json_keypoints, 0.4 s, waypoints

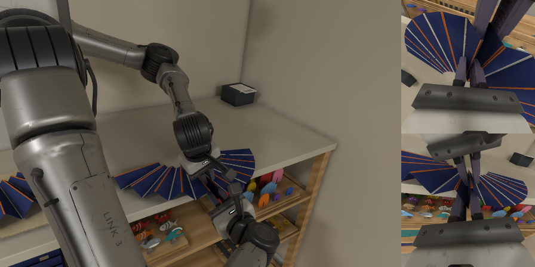R 384 -211 845, 8 100 0, 92 -8 37, 12. L 389 -150 870, 39 14 -91, -92 3 -39, 12. Base. Camera 19 -650 1315, 50 73 -46, 84 -54 7
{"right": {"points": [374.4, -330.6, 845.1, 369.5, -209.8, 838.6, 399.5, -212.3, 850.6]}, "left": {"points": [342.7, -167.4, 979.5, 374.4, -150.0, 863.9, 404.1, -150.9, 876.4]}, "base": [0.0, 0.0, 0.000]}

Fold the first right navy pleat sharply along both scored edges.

{"right": {"points": [363.3, -329.4, 845.4, 364.7, -208.8, 840.1, 389.3, -211.6, 850.1]}, "left": {"points": [337.9, -165.8, 981.2, 372.7, -149.8, 866.7, 396.9, -151.0, 876.9]}}
